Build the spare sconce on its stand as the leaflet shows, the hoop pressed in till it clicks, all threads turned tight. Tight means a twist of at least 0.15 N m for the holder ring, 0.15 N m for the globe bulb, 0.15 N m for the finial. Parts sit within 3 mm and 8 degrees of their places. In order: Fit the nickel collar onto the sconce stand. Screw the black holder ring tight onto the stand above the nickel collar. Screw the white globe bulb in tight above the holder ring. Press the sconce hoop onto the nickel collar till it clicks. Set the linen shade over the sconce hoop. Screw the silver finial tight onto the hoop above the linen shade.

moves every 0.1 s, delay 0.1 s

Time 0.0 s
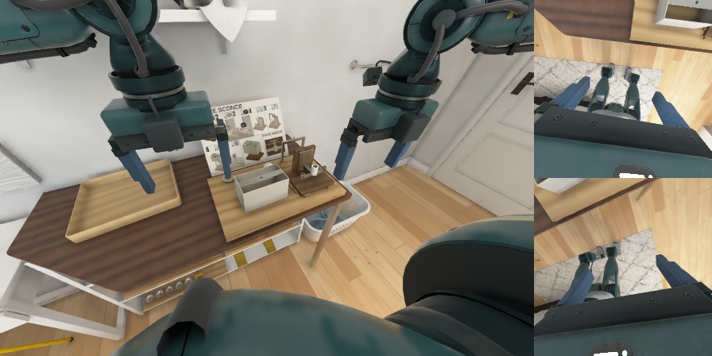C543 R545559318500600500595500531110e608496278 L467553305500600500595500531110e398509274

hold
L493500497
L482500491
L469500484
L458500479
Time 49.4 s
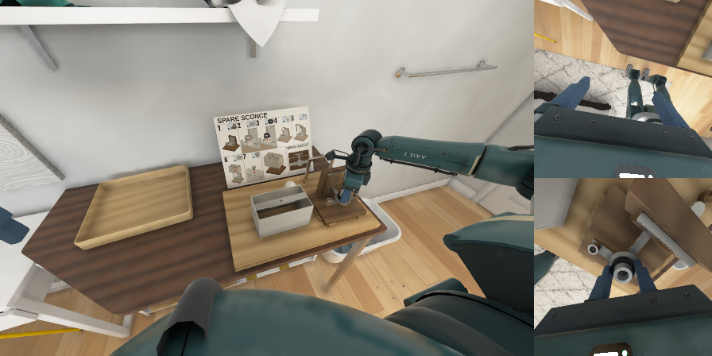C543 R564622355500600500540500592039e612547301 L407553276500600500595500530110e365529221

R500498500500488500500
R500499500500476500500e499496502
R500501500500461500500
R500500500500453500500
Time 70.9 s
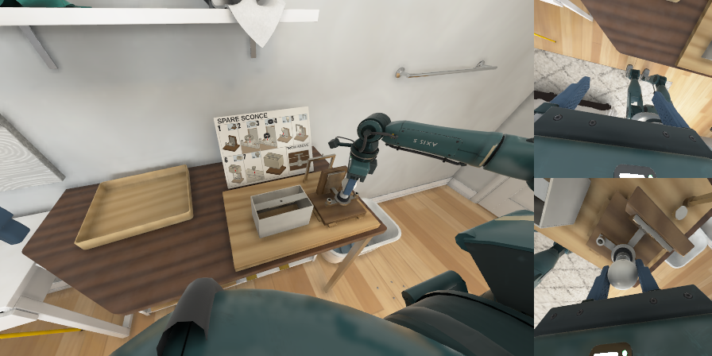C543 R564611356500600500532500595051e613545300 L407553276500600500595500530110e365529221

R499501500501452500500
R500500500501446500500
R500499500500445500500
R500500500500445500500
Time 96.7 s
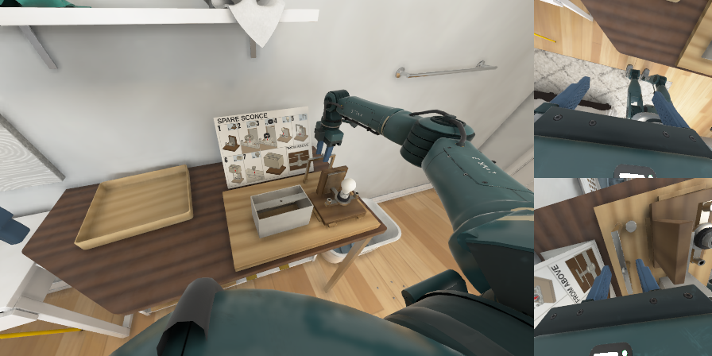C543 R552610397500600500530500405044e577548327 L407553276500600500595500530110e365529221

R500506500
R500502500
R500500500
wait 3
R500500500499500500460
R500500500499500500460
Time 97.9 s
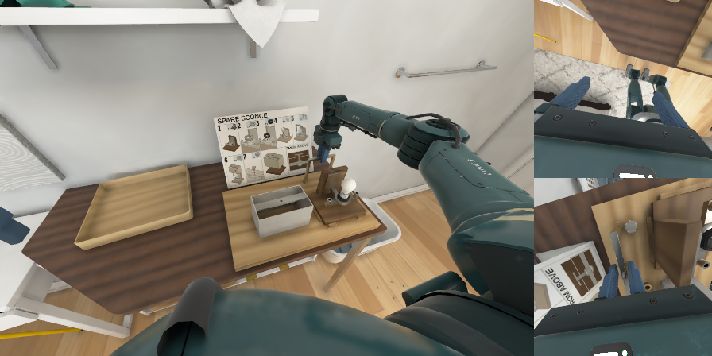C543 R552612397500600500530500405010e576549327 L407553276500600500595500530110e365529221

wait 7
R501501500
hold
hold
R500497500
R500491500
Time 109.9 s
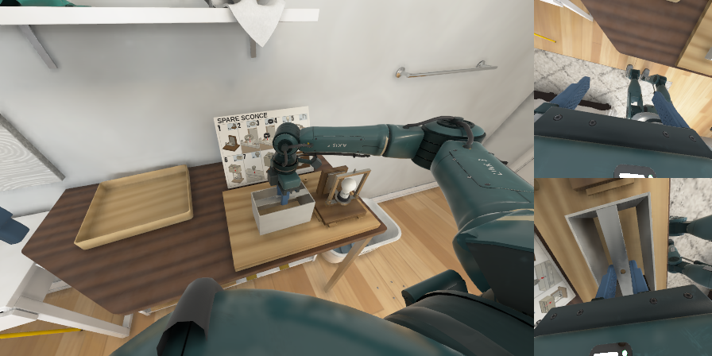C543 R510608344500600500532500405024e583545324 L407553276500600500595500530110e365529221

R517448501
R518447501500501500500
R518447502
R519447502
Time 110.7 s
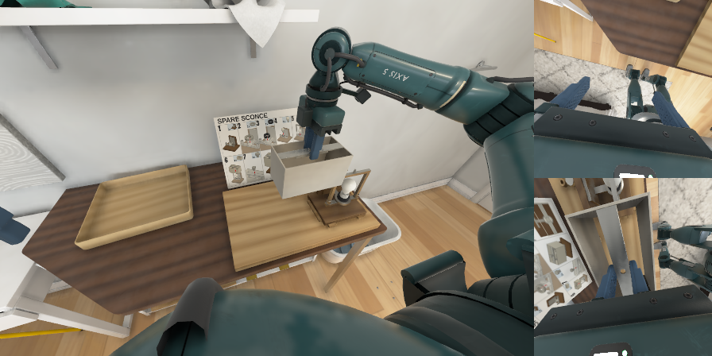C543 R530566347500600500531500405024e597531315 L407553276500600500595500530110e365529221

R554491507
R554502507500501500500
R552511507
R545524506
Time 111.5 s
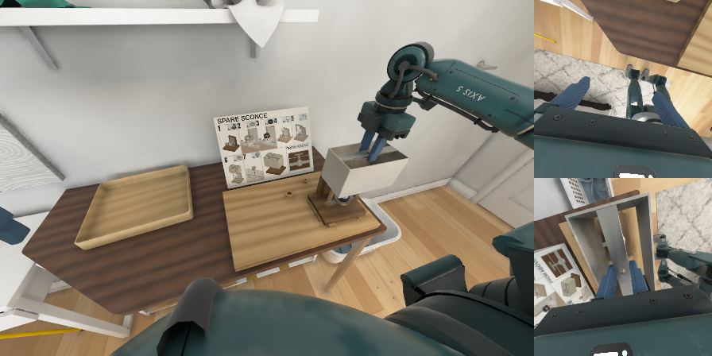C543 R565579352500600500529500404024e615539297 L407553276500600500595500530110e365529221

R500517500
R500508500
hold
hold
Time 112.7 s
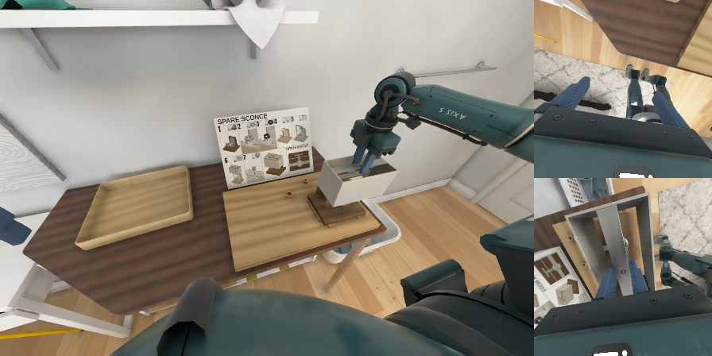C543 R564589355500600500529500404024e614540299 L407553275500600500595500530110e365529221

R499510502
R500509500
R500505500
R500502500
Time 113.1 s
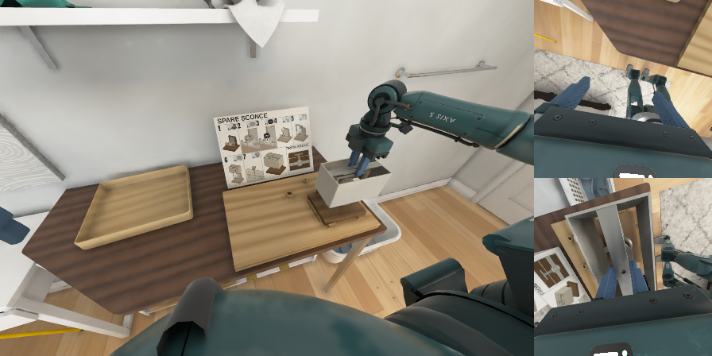C543 R564593356500600500529500404024e613540299 L407553276500600500595500530110e365529221

hold
hold
hold
R500504500
R500509500
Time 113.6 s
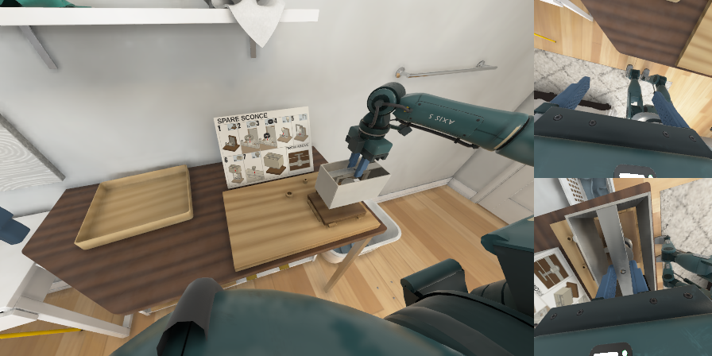C543 R564593356500600500529500404024e613540299 L407553276500600500595500530110e365529221

R500507500
hold
hold
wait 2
R500501500500500500520
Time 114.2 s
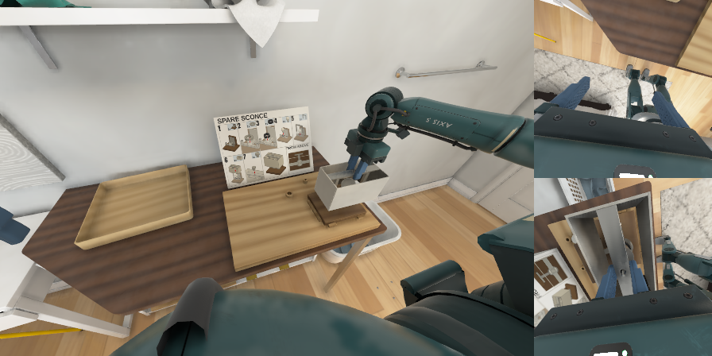C543 R564596356500600500529500404024e613541299 L407553276500600500595500530110e365529221

hold
hold
hold
hold
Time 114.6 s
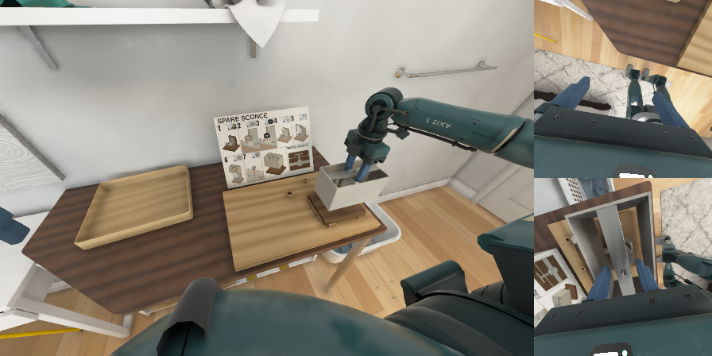C543 R564596356500600500529500404044e613541299 L407553276500600500595500530110e365529221

hold
R500494500
R500484500
R500477504500505500500
R500475510500513500500
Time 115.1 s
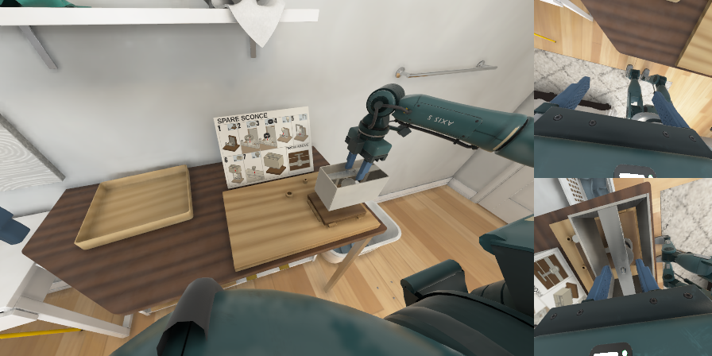C543 R564591356500600500528500404044e613540300 L407553276500600500595500530110e365529221

R501481520500524499500
R502491530500536498500
R501501535499543497500
R501507536499545497500
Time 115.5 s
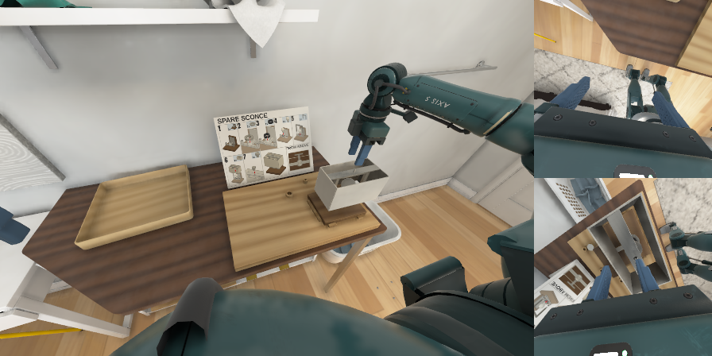C543 R565585366502600500486500401044e606538308 L407553276500600500595500530110e365529221

R501514536499545498500
R501525535499544498500e473503522
R501537531499539498500
R501545526499532498500
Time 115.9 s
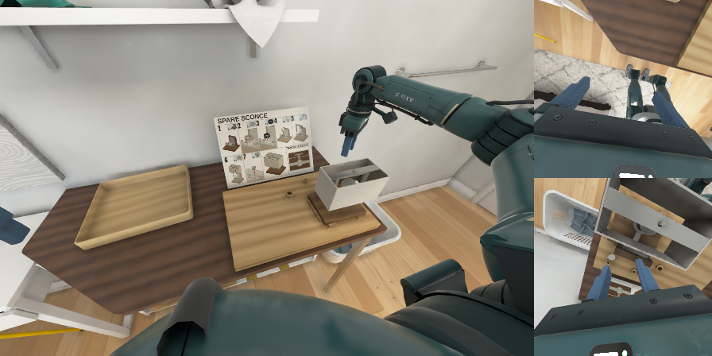C543 R565593382504600495428499431044e594540318 L407553276500600500595500530110e365529221

R501551521499526499500
R501552517500520499500
R501548512500515499500
R500541509500512499500
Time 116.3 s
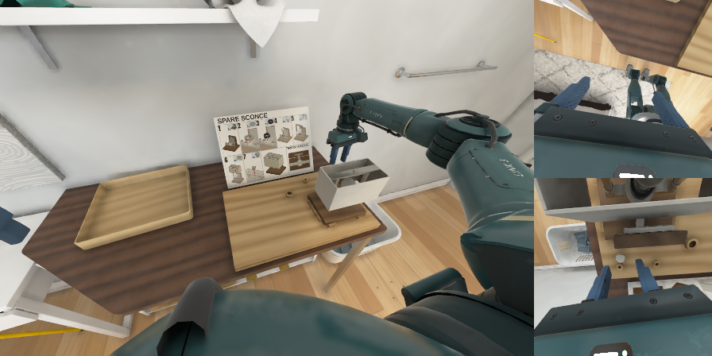C543 R565614390503600492408500462044e583549324 L407553276500600500595500530110e365529221

R500532506501508500500
R500522503501503500500
R501512501
R500505500
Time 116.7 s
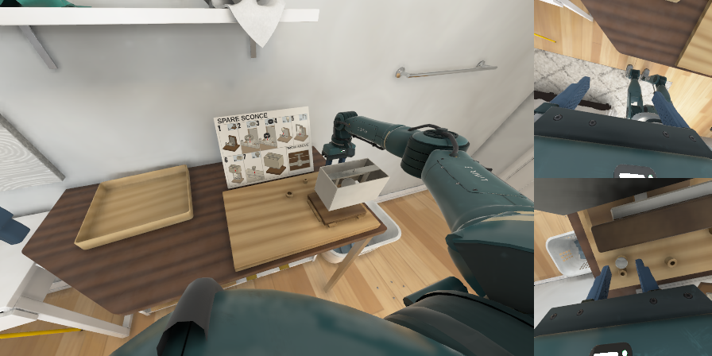C543 R565626392502600491404500471044e578554325 L407553276500600500595500530110e365529221

hold
hold
hold
hold
R501507501
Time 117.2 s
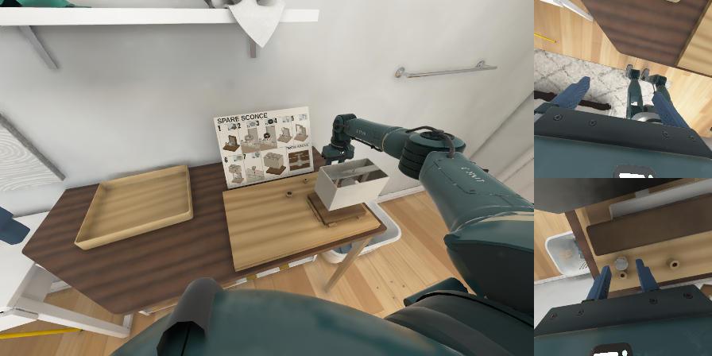C543 R565627392503600492404500471044e578555325 L407553276500600500595500530110e365529221

R503515502
R502519502
R501519501
R501516500
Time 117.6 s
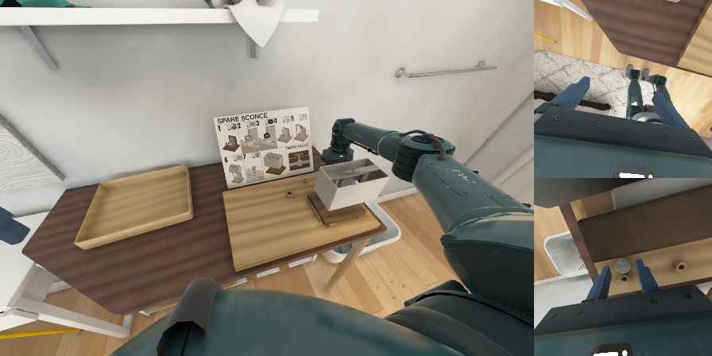C543 R566633393502600492404500471044e574559326 L407553276500600500595500530110e365529221

R500511500
hold
hold
R500500501
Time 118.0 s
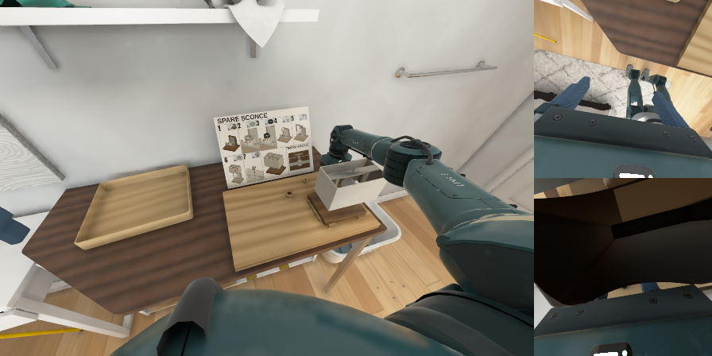C543 R566637393502600492404500471044e572560326 L407553276500600500595500530110e365529221

hold
hold
hold
R500500500500500500460
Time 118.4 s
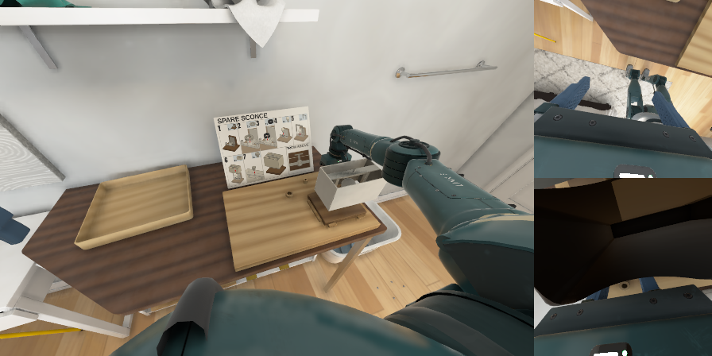C543 R566637393503600492404500471044e572560326 L407553276500600500595500530110e365529221

R500500500500500500460
R500500500500500500460
hold
hold
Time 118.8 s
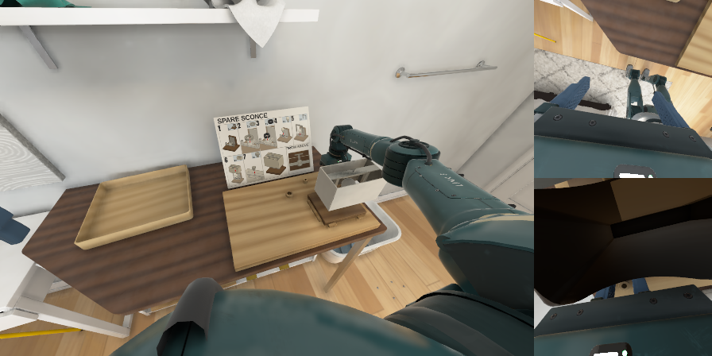C543 R566637393503600492404500471024e572560326 L407553276500600500595500530110e365529221

hold
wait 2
R500493500
R500484500
R500471499500498500500
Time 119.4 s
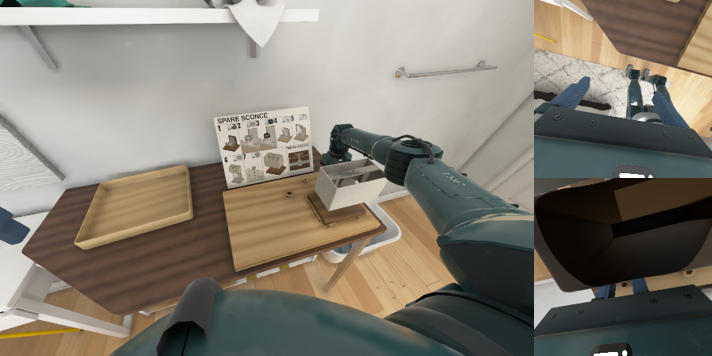C543 R566634393503600492404500471024e574558326 L407553276500600500595500530110e365529221

R500461497500495500500
R500452495500488500500
R500447492500481500500
R500446489499472500500
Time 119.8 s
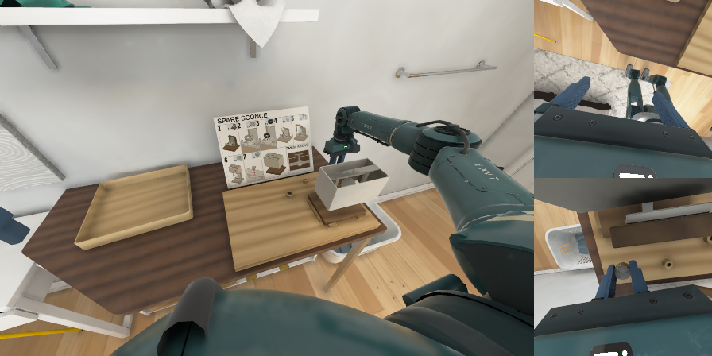C543 R566614391504600493411501454024e585548323 L407553276500600500595500530110e365529221

R500449485499464500500
R499456483500458500500
R500464482500455500500
R500471482499454500500
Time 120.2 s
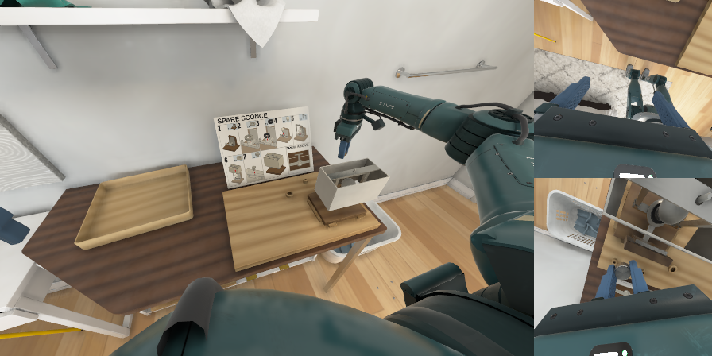C543 R566595384508600497453501412024e594541318 L407553276500600500595500530110e365529221

R499475482499453500500
R499480482499453500500e517490485
R499484482500454500500
R499487481500453500500
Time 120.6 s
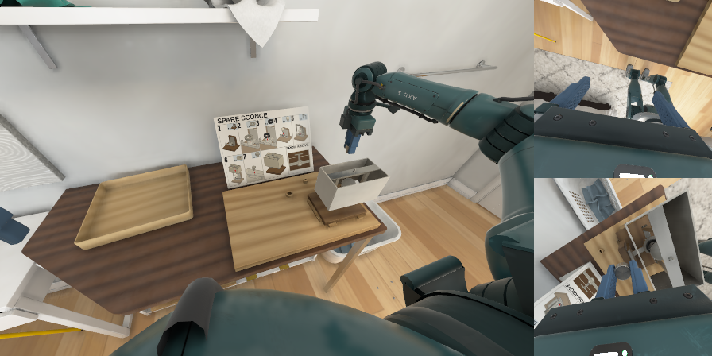C543 R566585376509600503521501402024e602537312 L407553276500600500595500530110e365529221

R498488481499453500500
R498488482499453500500
R498488482500454500500
R498488481500454500500
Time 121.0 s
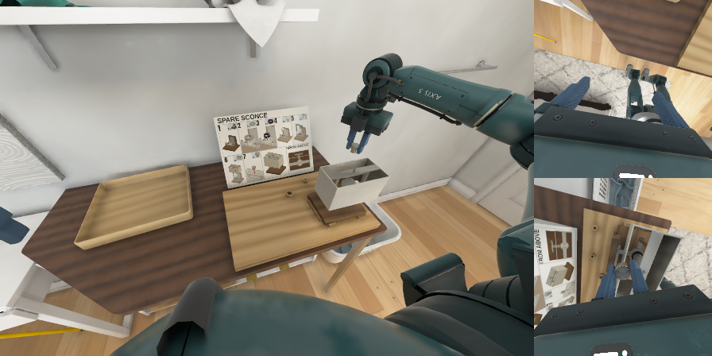C543 R565580368505600508580500440024e608537306 L407553276500600500595500530110e365529221

R498488481500453500500
R498488482499453500500
R498489482499456500500
R499495485500462500500
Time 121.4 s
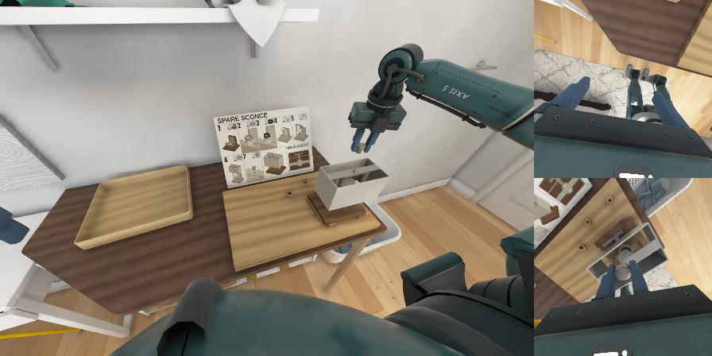C543 R564575360500600509600500505024e613537300 L407553276500600500595500530110e365529221

R499502488500472500500
R499509493500484500500
R500512498
R500508500
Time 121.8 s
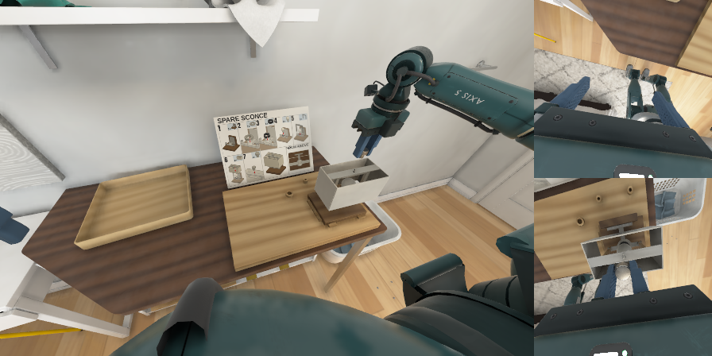C543 R564578356497600509595500532024e615538297 L407553276500600500595500530110e365529221

hold
hold
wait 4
R500509500e501499498
R501517500e501500498
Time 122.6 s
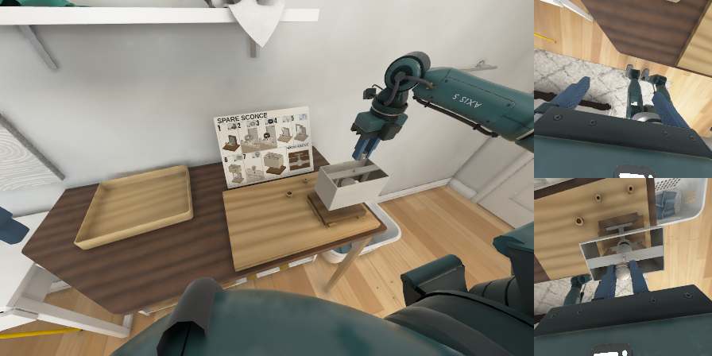C543 R564579356497600509595500532024e615538297 L407553276500600500595500530110e365529221

R501517500e501501498
R500514500
R500511500
R500509500
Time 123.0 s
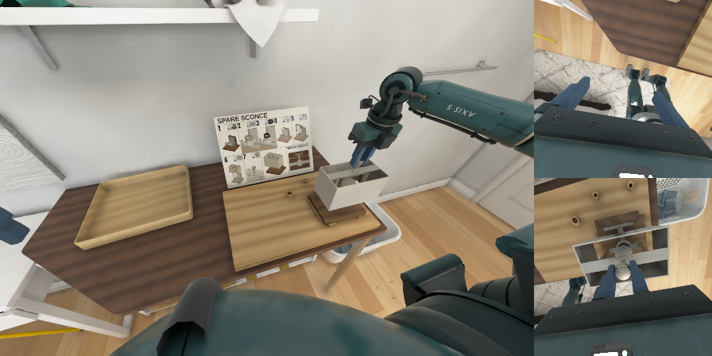C543 R564586356497600508595500532024e616539296 L407553275500600500595500530110e365529221

R500505501
R499502501
R499501502
R499502502
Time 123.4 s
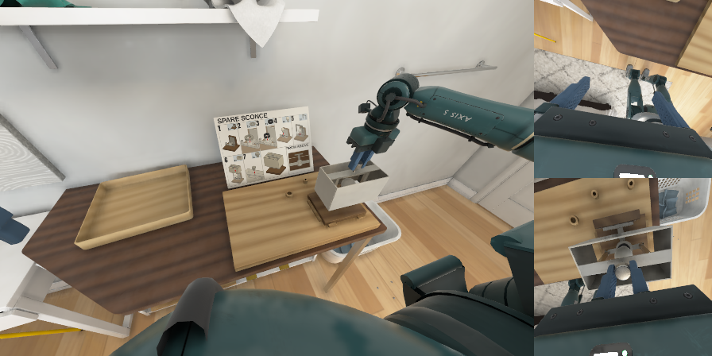C543 R564588356497600508595500532024e616539296 L407553276500600500595500530110e365529221

R500504502
R500506501
R500505501
R500502501
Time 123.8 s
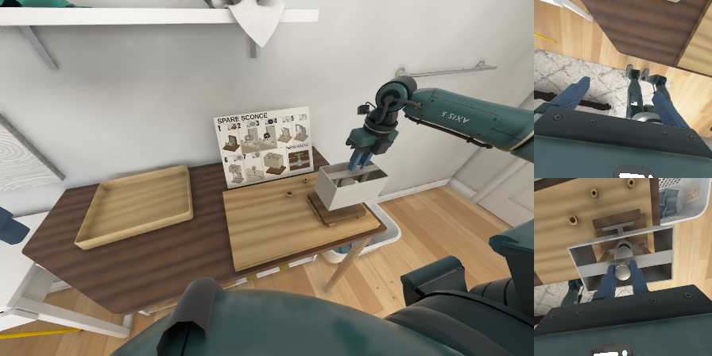C543 R564589356497600508595500532024e616540296 L407553276500600500595500530110e365529221

hold
hold
hold
R500502501500500500512
hold
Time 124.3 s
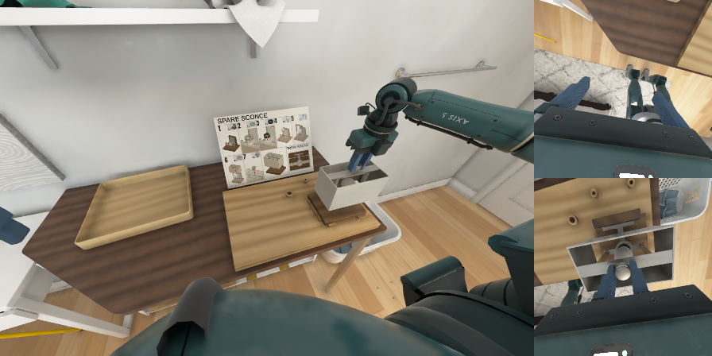C543 R564590356497600508595500532027e616540296 L407553276500600500595500530110e365529221

hold
hold
R500499500498500499500
R500499500493500498500
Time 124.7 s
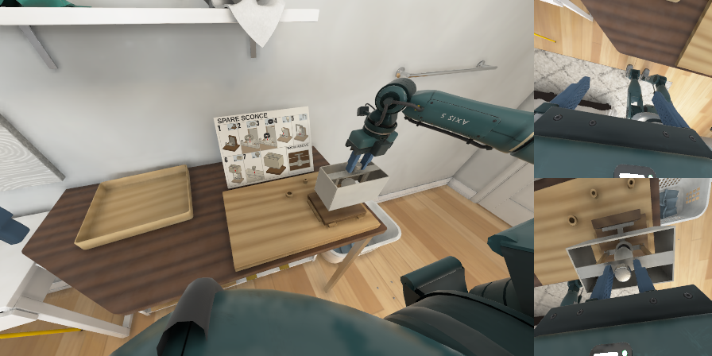C543 R564590356498600507595500532036e615540297 L407553276500600500595500530110e365529221

R500499500492500498500
hold
R500500499
hold
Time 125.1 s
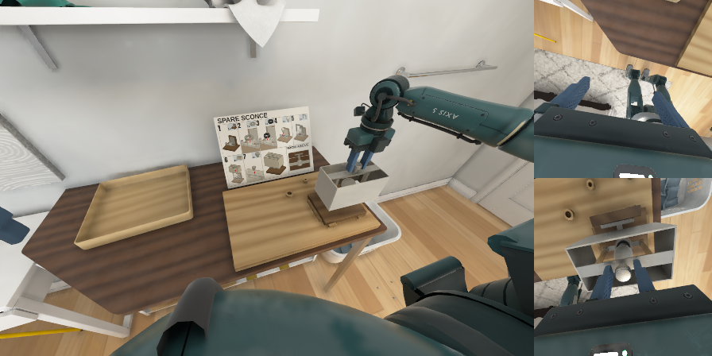C543 R564590356500600500595500532036e613539300 L407553276500600500595500530110e365529221

hold
R500500500500500500478
hold
hold
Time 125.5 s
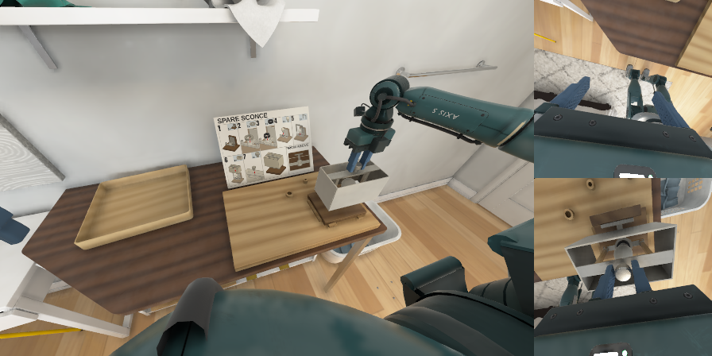C543 R564590356500600500595500532025e613539299 L407553276500600500595500530110e365529221

hold
R500500500500512500500
R500500500500532500500
R500500500500546500500
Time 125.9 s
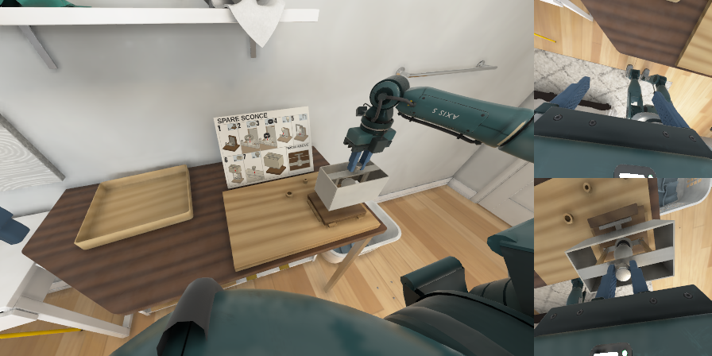C543 R564590356500600500599500510024e613539299 L407553276500600500595500530110e365529221

R500500500499551500500
R500500500499552500500
R500500500500552500500
R499500500500552500500e500498499
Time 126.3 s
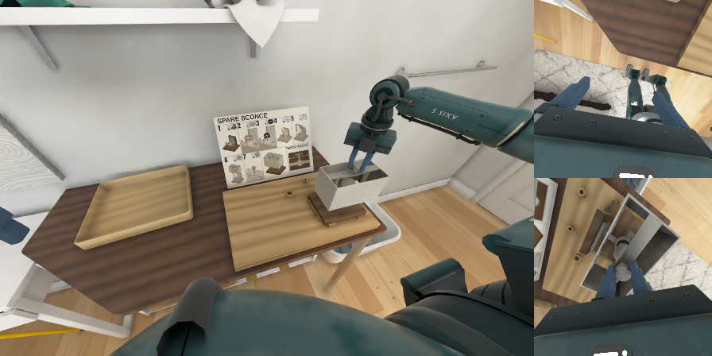C543 R564590356500600500578500438024e613540299 L407553276500600500595500530110e365529221

R499500500500552500500
R499500501500551500500
R499500501500551500500
R499500501500552500500
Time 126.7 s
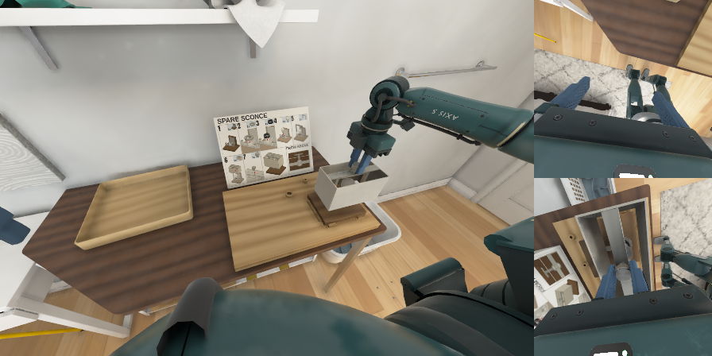C543 R564590356500600500512500401024e613540300 L407553276500600500595500530110e365529221

R499500501500552500500
R499500501500552500500e499497500
R499500501500551500500
R499500501500552501500
